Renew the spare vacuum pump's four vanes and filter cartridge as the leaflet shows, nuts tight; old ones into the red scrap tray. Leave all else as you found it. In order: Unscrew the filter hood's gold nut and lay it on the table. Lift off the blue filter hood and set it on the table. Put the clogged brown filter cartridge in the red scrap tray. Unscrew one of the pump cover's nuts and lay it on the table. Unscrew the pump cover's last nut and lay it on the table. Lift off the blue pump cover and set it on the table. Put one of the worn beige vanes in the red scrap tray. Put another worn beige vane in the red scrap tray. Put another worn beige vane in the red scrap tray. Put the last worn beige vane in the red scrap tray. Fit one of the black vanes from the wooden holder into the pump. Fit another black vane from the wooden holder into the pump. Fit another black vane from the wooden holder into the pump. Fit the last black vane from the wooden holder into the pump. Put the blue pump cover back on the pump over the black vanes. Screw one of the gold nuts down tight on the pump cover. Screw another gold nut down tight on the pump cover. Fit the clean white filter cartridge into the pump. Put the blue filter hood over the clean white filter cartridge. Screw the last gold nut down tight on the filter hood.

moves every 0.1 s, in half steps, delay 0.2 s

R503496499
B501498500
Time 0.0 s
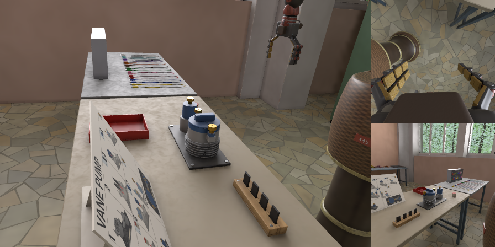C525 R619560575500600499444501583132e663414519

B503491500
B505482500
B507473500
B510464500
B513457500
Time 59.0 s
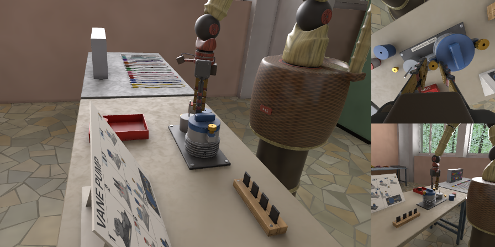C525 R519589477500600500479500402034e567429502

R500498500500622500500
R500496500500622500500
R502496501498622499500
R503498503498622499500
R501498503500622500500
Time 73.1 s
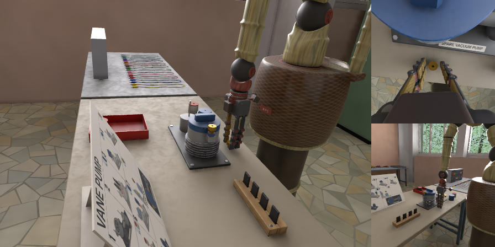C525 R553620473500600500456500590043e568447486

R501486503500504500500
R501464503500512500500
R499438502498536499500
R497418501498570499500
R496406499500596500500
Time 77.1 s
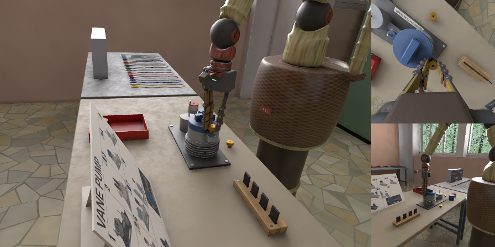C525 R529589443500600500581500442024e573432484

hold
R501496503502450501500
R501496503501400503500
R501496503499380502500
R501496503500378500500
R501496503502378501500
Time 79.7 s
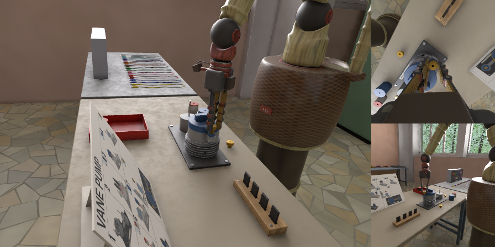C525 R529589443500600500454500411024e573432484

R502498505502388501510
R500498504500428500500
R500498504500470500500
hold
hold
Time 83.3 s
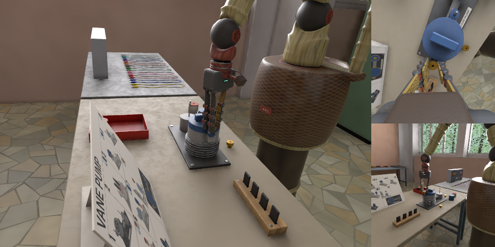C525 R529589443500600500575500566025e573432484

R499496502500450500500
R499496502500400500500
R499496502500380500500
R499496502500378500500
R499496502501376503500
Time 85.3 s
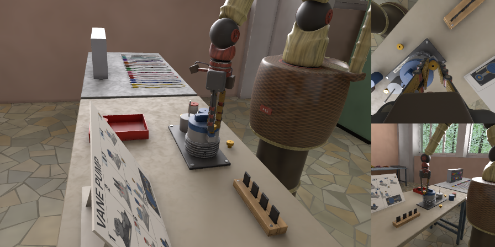C525 R529589443500600500463500407024e573432484

R502498505500428500500
R502498505500472500500
hold
hold
hold
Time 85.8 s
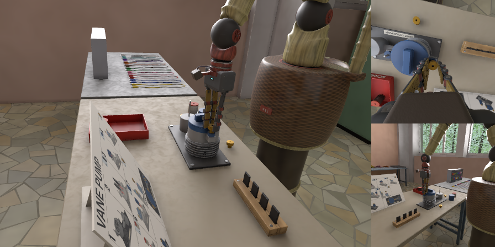C525 R529589443499600500549500413024e574432484

R499496502500500500500
hold
hold
hold
R501496503500550500500
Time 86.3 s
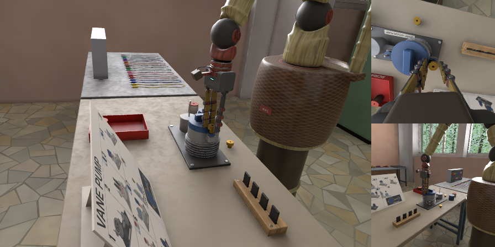C525 R529589444500600500550500413034e573432484

R501496503498600499500
R499496502498622499500
R499496504498622499500
R501496503500622500500
R501498503500622500500
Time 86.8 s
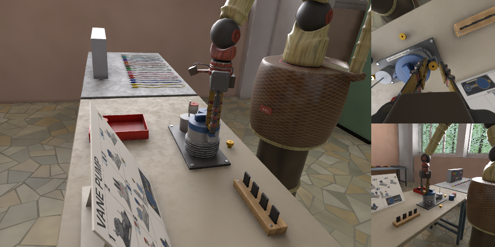C525 R529589443500600500483500402034e573432484

R501498503498622499500
R501496503498622499500
R500496504500622500500
R501496503500622500500
R501498503498624499500
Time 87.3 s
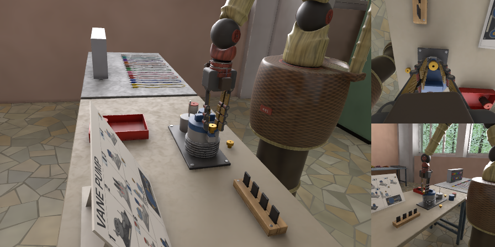C525 R529589443500600500404500473034e573432484

R499496502498624499500
R499496504498622499500
R501496503498622499500
R503498503498622499500
R501496503500622500500
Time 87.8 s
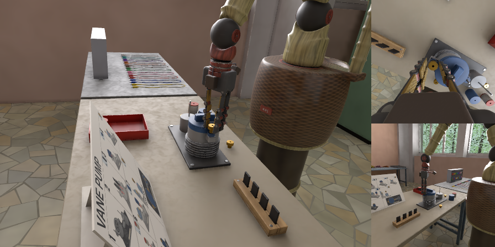C525 R529589443500600500434500575034e573432484

R501496503500622500500
R499496502498622499500
R501498503498622499500
R500496504498612499466
R501496503498572499500
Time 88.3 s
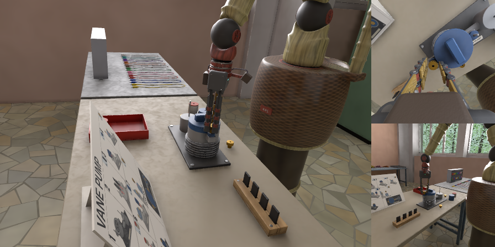C525 R529589443500600500540500592034e574432484

R501496503500528500500
R501498503500506500500
hold
hold
hold
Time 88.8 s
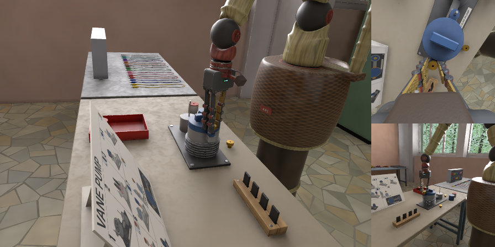C525 R529589443500600500575500566025e574433484

hold
hold
hold
hold
R500496504
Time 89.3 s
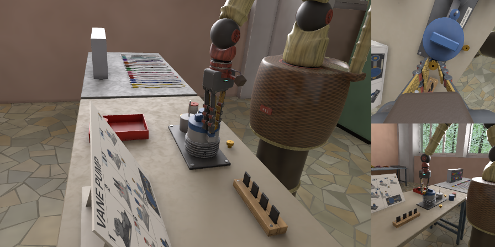C525 R529589443500600500575500566024e573433484

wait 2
R500496504500450500500
R500496504500400500500
R500496504502378501500
R500496504502376501500
R500496504502376501500
R500496504502378501500
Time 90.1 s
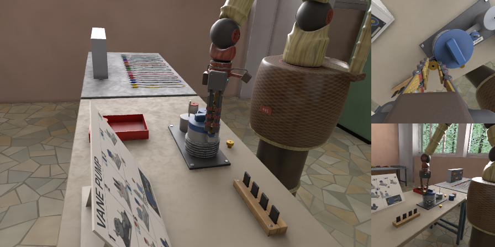C525 R529589443500600500516500599024e573432484

R500496504502378501500
R500496504501378503500
R500496504501378503500
R500496504502376501500
R500496504502376501500
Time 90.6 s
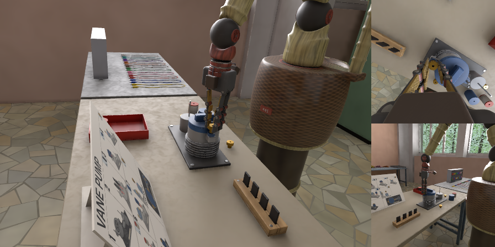C525 R529589444500600499418500557024e573432485

R501496503501378503500
R501498503501378503500
R501498503501376503500
R501498503501376503500
R503498503501378503500
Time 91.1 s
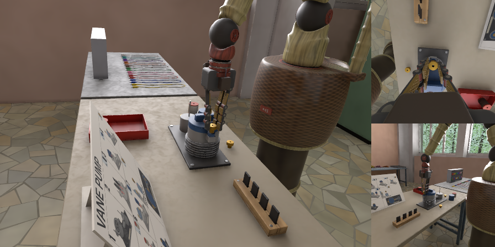C525 R529589444501600500413501450024e573432485

R503498503499378502500
R502498505499378502500
R502498505499378502500
R502498505499388502510
R502498505500428500500
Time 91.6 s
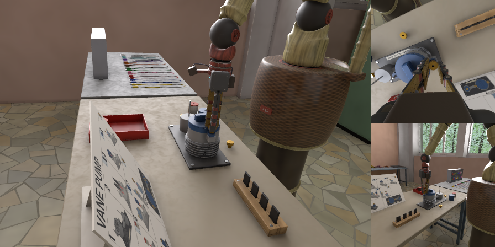C525 R529589443500600500497500400024e573432484

R502498505500472500500
hold
hold
hold
hold
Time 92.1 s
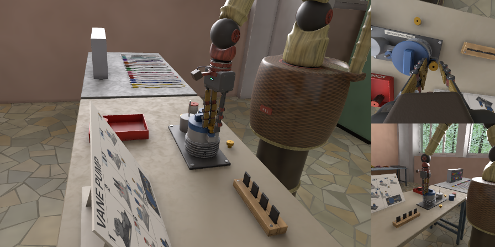C525 R529589444500600500550500413034e573432484

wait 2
R501496503500550500500
R501496503498600499500
R501496503498620499500
R501496503500622500500
R499496502500622500500
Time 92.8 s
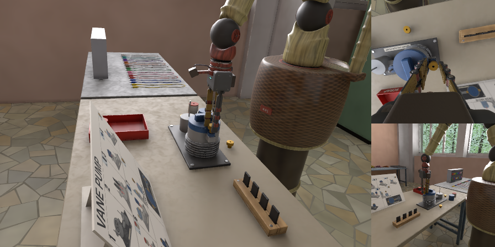C525 R529589444500600500505500400034e573432484

R499498502500622500500
R500498504498622499500
R501496503498622499500
R501496503500622500500
R501496503500622500500
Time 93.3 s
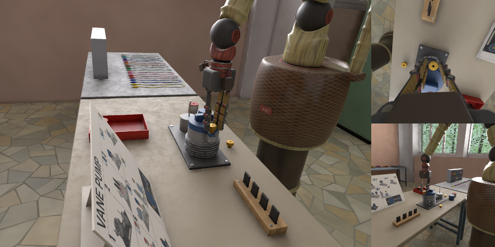C525 R529589444500600500412500452034e573433484

R501498503498624499500
R501496503498624499500
R500496504500622500500
R500496504500622500500
R501498503498622499500
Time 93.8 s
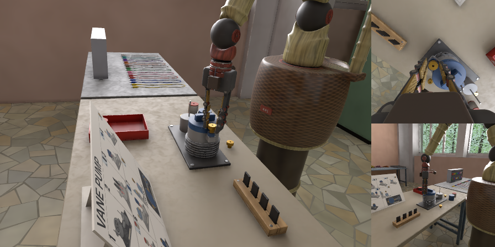C525 R529589444500600500419500559034e574432484

R499498502498622499500
R499496502498622499500
R501496503498622499500
R501496503500622500500
R501496503500622500500
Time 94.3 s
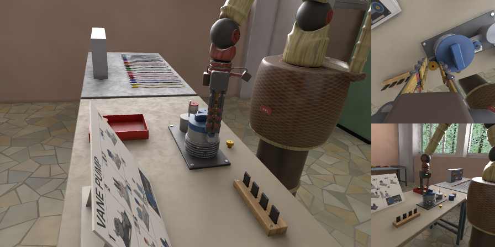C525 R529589444500600500507500600034e573433484

R501496503498622499500
R501498503498614499466
R500498504500572500500
R501496503500528500500
R501496503
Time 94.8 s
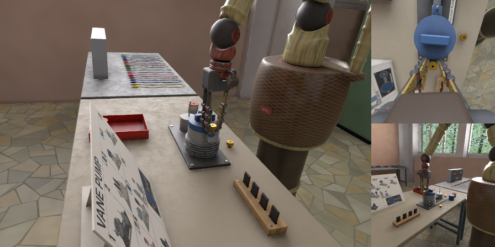C525 R529589444500600500595500532034e573433484

hold
hold
hold
hold
hold
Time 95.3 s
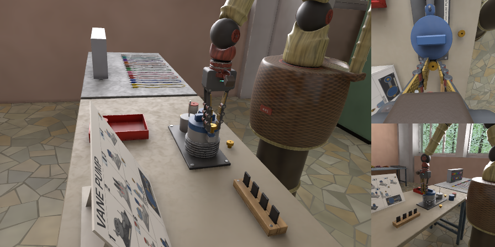C525 R529589444500600500596500527025e573433484

R501496503500450500500
R501496503500400500500
R501496503500380500500
R501496503500378500500
R501496503500376500500
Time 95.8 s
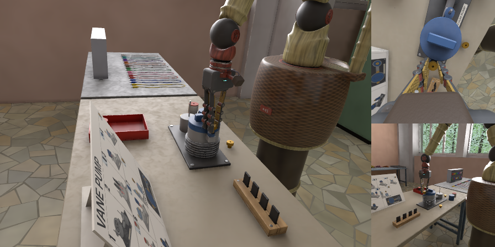C525 R529589444500600500574500567024e573433484

R503496503502378501500
R503496503501378503500
R503498503500378500500
R503498503502376501500
R503498503502376501500
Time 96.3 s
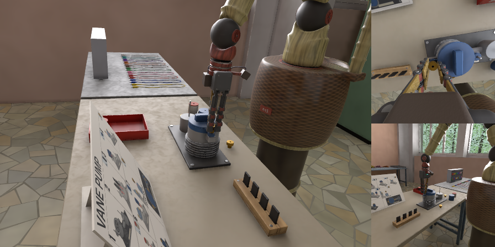C525 R529589444499600500471500596024e574432484

R503498503502378501500
R502498505502378501500
R502498505502378501500
R502498505504378501500
R502498505503378503500
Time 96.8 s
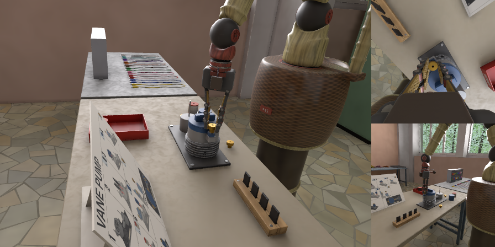C525 R529589443500600499401500515024e573432485

R502498505501376503500
R502498505502376501500
R502498507501378503500
R502498507499378502500
R500498506502378501500
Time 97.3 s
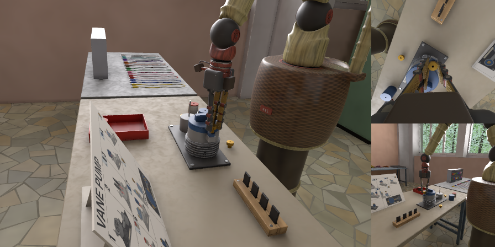C525 R529589443500600500444500417024e573432484

R500498504502378501500
R500496504502386501500
R500492504500426500500
R500488504
R500488504
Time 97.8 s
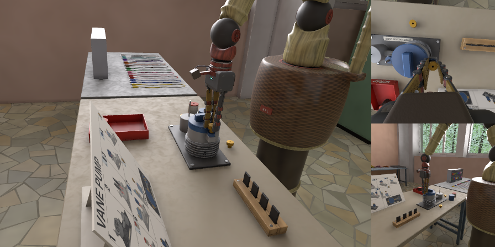C525 R529589443500600500545500411024e573432484

hold
hold
hold
R500472504500512500500
R499448502500528500500
R498430493500560500500
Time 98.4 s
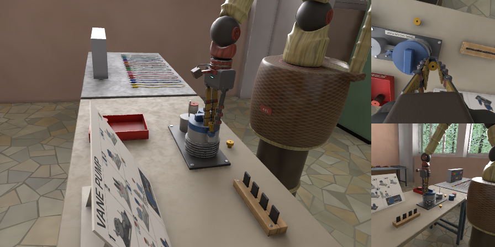C525 R529587444500600500549500413024e574432485

R496434477500590500500
R491464451500606500500
R486504430500608500500
R487540433498608499500
R491558447498608499500
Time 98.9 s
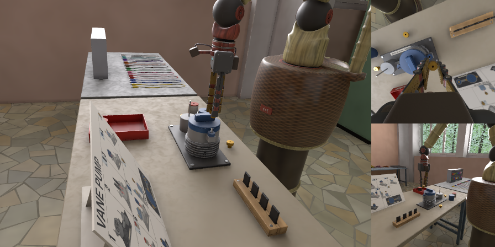C525 R528574440499600500500500400024e579426487

R494568466497608501500
R495572474497608501500
R497574475497610501500
R495576474497610501500
R496578477497608501500
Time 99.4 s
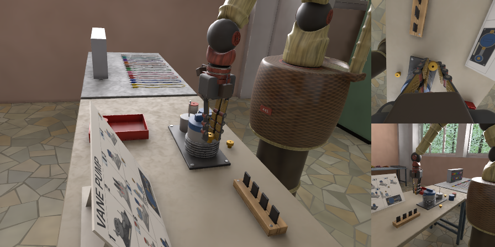C525 R526588425500600501416501446024e572440474

R496578483497602501500
R498574493497578501500
R500564500497548501500
R500546504497522501500
R500530504
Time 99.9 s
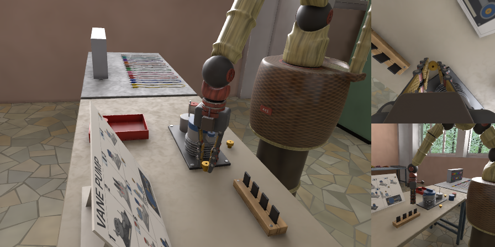C525 R524612418500600501409500542024e566456465

hold
R501500503
hold
hold
hold
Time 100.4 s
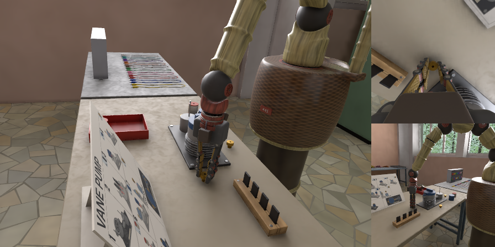C525 R524619419500600500414500551024e564462463

hold
R499496502
hold
hold
hold
R501496503500500500519
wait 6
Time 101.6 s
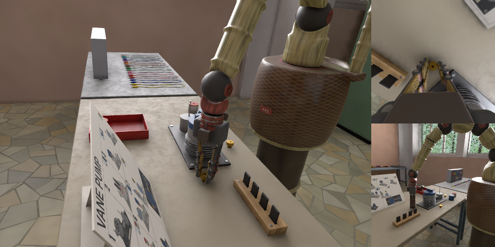C525 R524619418500600500414500551029e564462463

hold
R499484502
R501464503500502500500
R500436506500512500500
R502410516500524500500
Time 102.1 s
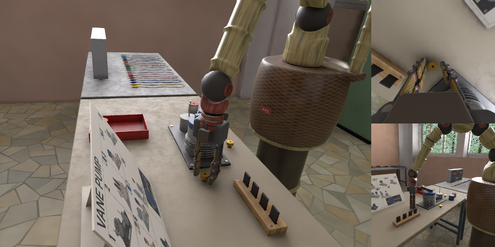C525 R524619418500600500414500551043e564462463

R502392529500530500500
R501386541500534500500
R500388549501536498500
R499390553501536498500
R499410568501536498500
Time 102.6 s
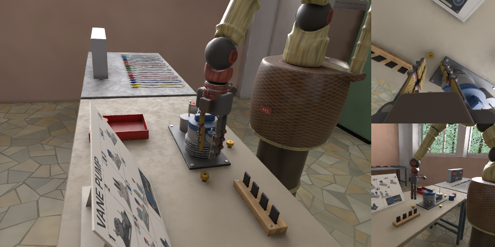C525 R524599422499600500424500565043e570443472

R500442594501536498500
R501472614501536498500
R500484622503536499500
R498504604503532499500
R500536573502528501500
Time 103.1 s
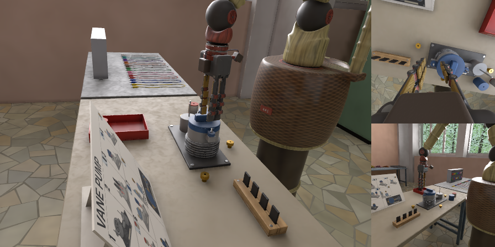C525 R524577444500600499452501588043e576426489

R501556541502520501500
R501550515
R500530504500502500460
R503512503500500500460
R502498505500500500460
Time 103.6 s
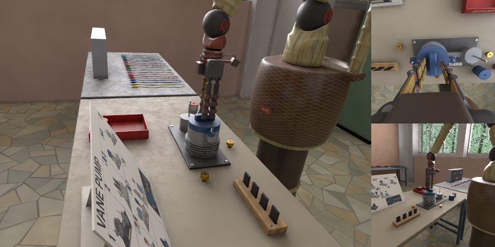C525 R524585460500600500471500596043e572428494

hold
R501496503
R499498502500500500462
hold
hold
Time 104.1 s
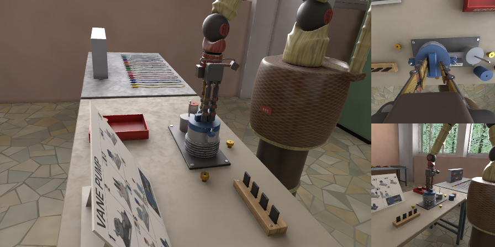C525 R524587461500600500472500596030e571429494

hold
hold
hold
hold
hold
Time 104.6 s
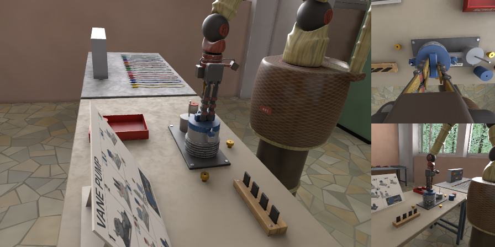C525 R524587460500600500472500596022e571429494

R501474503
R499450502
R484430498
R464428494
R422456480
R393496471
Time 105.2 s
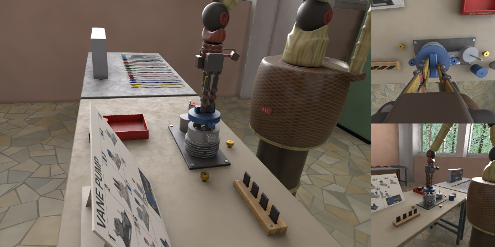C525 R522577460500600500472500596022e574425496

R379524468
R382532471
R409556480
R439582487
R472608495
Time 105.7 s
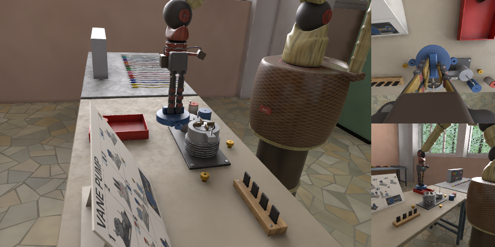C525 R494581452501600501472500596022e560435492

R490614498
R502602501
R502578501
R502550501
R504530501
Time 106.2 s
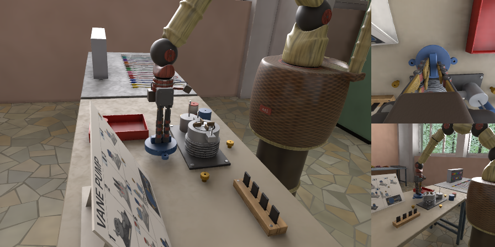C525 R487608451501600500472500596022e547457486

R504510501
hold
hold
hold
hold
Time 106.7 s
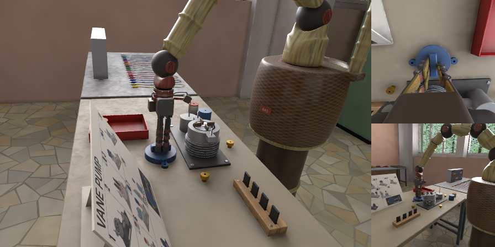C525 R488615451500600500471500596022e545463485

hold
R501498503500500500518
hold
hold
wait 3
R502484501
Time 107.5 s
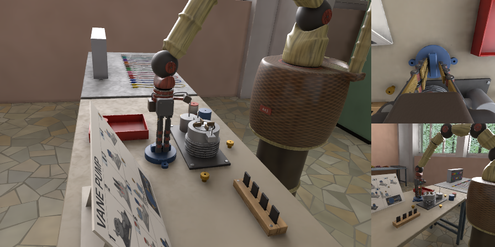C525 R488615451500600500472500596036e545463485

R502464501
R507434503498500499478
R521410508
R542398514500500500500
R566400519
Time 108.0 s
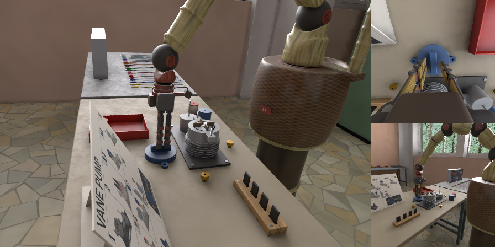C525 R488608451500600500472500596040e547457486

R586418523
R601444528
R597468527
R577484522
R546492514
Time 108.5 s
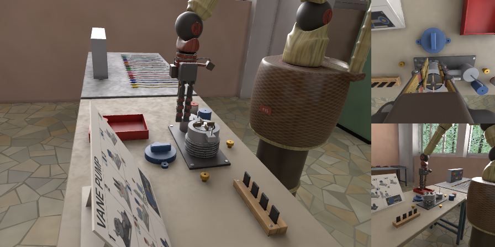C525 R503587455499600499472500596028e563435492

R521496508
hold
hold
hold
R501516503
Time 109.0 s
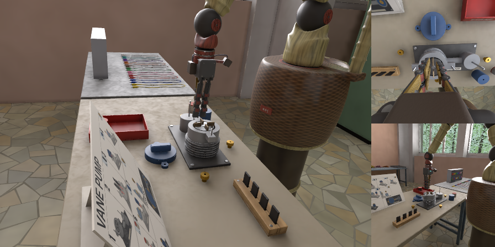C525 R517584458500600500472500596018e569430494

R499536502
R499548502
R499542502
R501524503
hold
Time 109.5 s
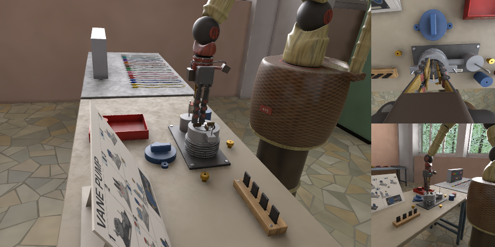C525 R517591458500600500472500596018e566434492

hold
R503496503500500500482
hold
hold
hold
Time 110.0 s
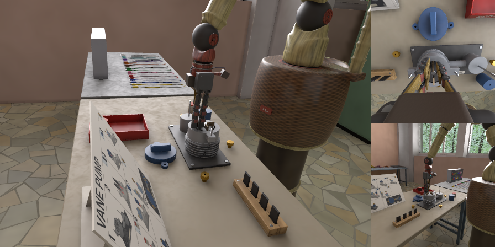C525 R517594458500600500472500596018e565436491

hold
hold
hold
hold
hold
